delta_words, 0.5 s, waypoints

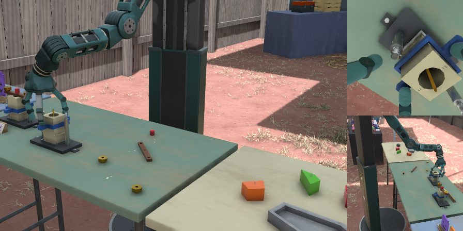R -416 457 1289, 1 100 0, 93 -1 -36, 82, tips 0 -43 153, 64 37 152, -27 15 152. Base. Camera 555, 1 32 95, 100 -2 0

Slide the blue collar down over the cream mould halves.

R down 29 away 1 tipaway 0 close 1t500500500i499499500m499500501 B500500500
